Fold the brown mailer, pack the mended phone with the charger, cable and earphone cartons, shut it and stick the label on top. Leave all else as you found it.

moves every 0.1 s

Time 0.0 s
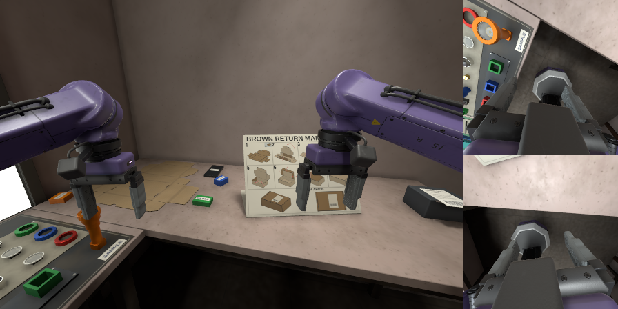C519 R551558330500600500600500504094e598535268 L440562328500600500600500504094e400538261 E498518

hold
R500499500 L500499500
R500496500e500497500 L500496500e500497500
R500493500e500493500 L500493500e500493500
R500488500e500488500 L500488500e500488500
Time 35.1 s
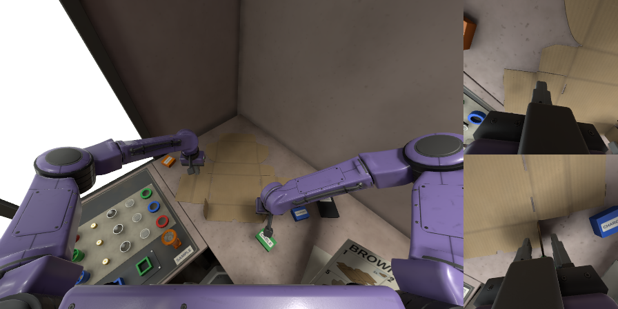C553 R535676310501599517600500496041e601570296 L460676359502600499600498496000e410584300 E500552

L476508537501500503500
L484505524
L491503513
hold
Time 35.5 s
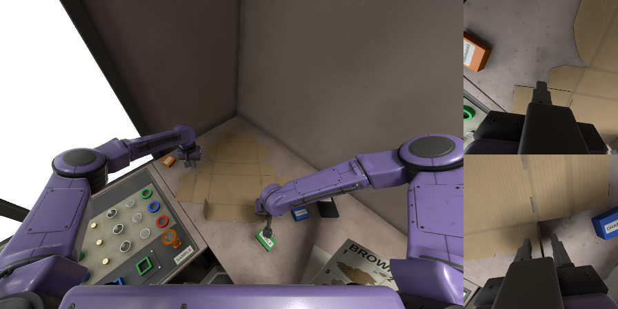C553 R535678310501599517600500496041e600571297 L456678367501600500600499496000e416587302 E500552

R500500500500500500460
hold
hold
hold
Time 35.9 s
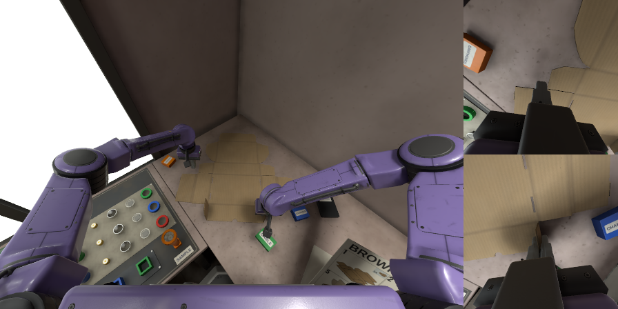C553 R535678310501599517600500496007e600571297 L455678367500600500600500496000e416587302 E500552

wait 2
R501500499500499500500
R502500498500498500500
R502500497500497500500
R502499497499496500500
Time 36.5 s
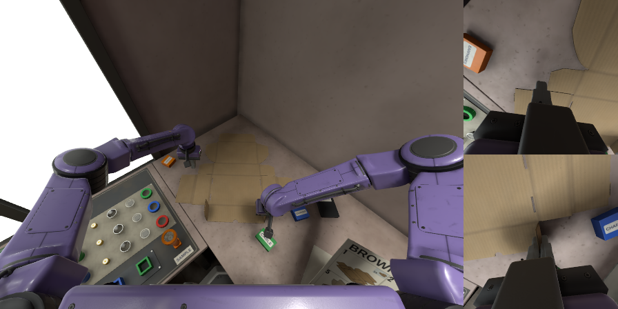C553 R535678310501599517600500498007e601571297 L455678367500600500600500496000e416587302 E500552

R502497500492497500500
R501495504482498500500
R501492510470499500500e492498504
R500491514460500500500e487507508
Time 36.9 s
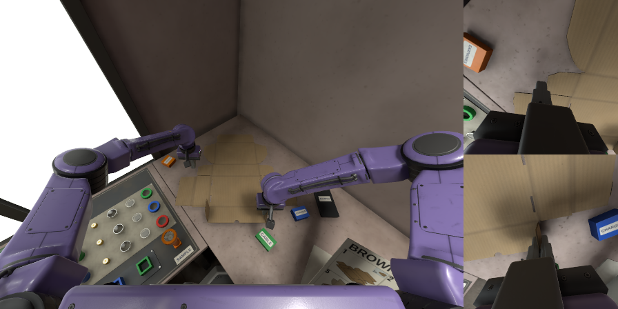C553 R536676312502600498600498500007e600569297 L455678367500600500600500496000e416587302 E500552

R499491518452501501500e477522513
R498491520447502501500e461534519 L501501501
R497494520448502502500e449542520
R495496518454501502500e441546518
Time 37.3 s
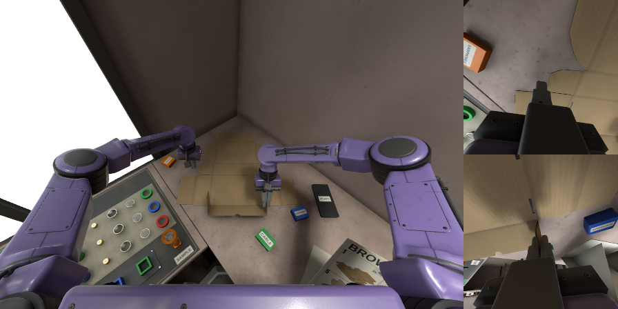C553 R537674317502588452600498500007e590578302 L455678367500600500600500496000e416588302 E500552

R495499514466501503500
R496501509477501502500
hold
R499502501494500501520
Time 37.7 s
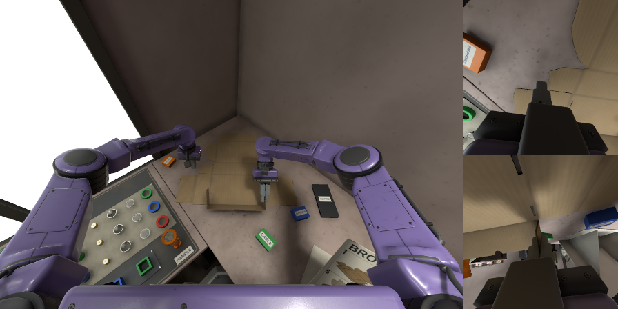C553 R536673320500568427600500499007e577588305 L455678367500600500600500496000e416588302 E500552

hold
hold
hold
R500499502501500500500
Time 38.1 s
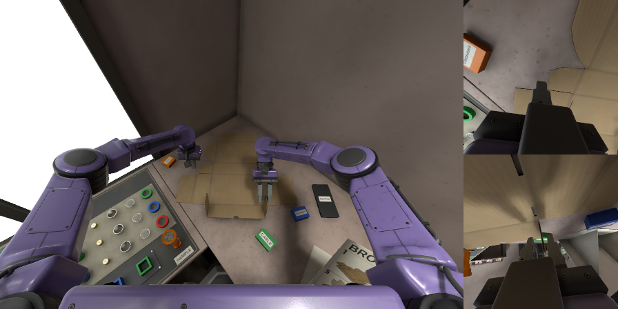C553 R536673320500567426600500500027e576589305 L455678367500600500600500496000e416587302 E500552

R500494513508500500500 L499500499
R502491528517500500500 L499500498500499500500
R512493546527500500500 L498500496
R525500559534500499491e526476496 L498500495500498500500
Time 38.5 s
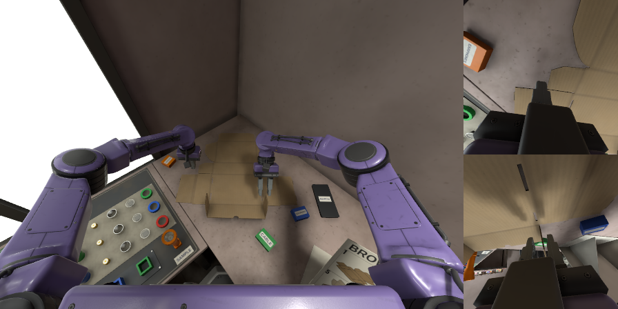C553 R537672329500579439600500500027e578584305 L455678366500600500600500496000e416587302 E500552

R537508567538500499500e531481493 L498500494
R544513570539500500486e533488491 L498500494500498500500
R544515567537499500500e531494490 L498500494
R541513560534499500495 L497500495500498500500
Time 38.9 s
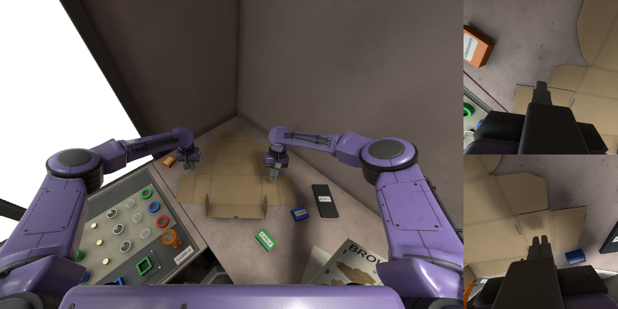C553 R550676350500597475600500500000e587580303 L454678365500600500600500498000e413586301 E500552

R534511550528499500500 L498500495
R527508539522500500500 L498500496
R518506526515500500500
hold
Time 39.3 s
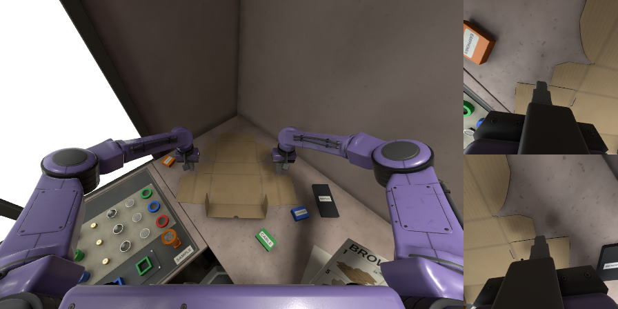C553 R558678362500600498600500500000e593579301 L454678363500600500600500499000e412586301 E500552

hold
hold
hold
hold
R500509504500501500500 L504508507
